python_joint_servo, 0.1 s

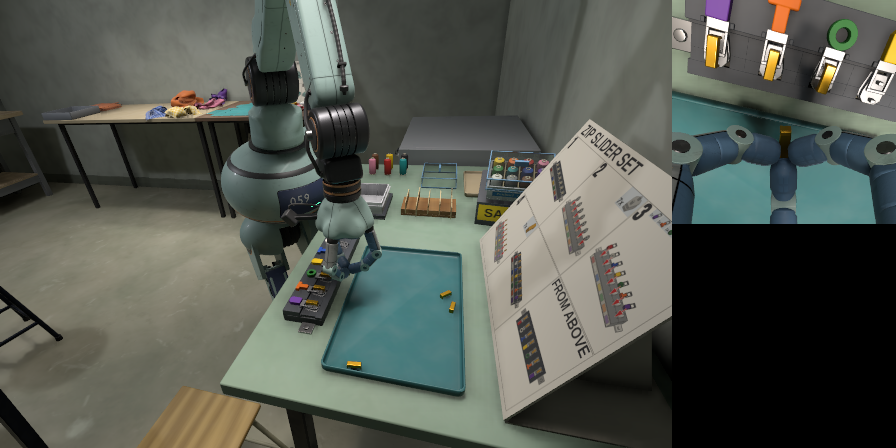R joints 14 36 107 3 30 -130, 452 -122 55, 1 -1 -100, -40 92 -1, 5, tips 0 -12 133, 9 7 133, -8 4 132. Torso joints 288. Base. Camera 878 -403 433, -75 46 -48, 56 82 -8
arm.servo_j([0.250, 0.621, 1.875, 0.050, 0.519, -2.271])
arm.gripper.move(0.005)
arm.move_thumb(0.000, -0.012, 0.133)
arm.move_index(0.009, 0.007, 0.133)
arm.move_middle(-0.008, 0.004, 0.132)
torso.move(0.288)
base.move(0.000, 0.000, 0.000)

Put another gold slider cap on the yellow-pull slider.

arm.servo_j([0.253, 0.565, 2.027, 0.076, 0.435, -2.143])
arm.gripper.move(0.000)
arm.move_thumb(0.000, -0.008, 0.131)
arm.move_index(0.005, 0.003, 0.130)
arm.move_middle(-0.007, 0.004, 0.132)
